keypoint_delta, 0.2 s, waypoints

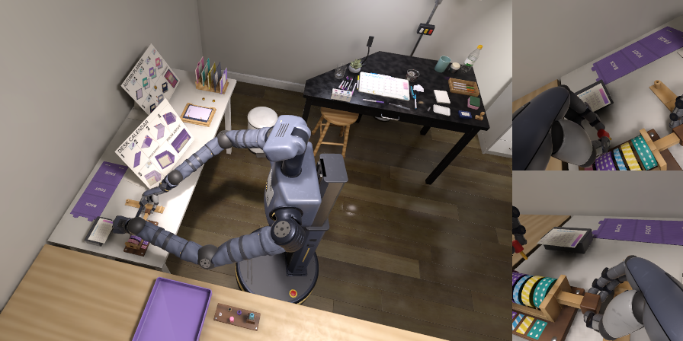R -474 1441 766, -18 74 -65, -97 -5 22, 19, tips 15 29 124, 23 63 126, 6 62 125, -10 43 55, -22 42 51. L -522 1362 647, -3 96 27, 97 9 -22, 2, tips 15 -34 124, 16 -57 126, 7 -45 62, -10 -43 56, -22 -42 51. Base. Camera 2264, 4 81 58, 100 -4 0

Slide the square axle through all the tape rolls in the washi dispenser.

R502501501484497502511499497t502520493i499490497m499491496r500500500l500500500 L500500501495501499504501497t502489497i502512496m500500500r500500500l501502501
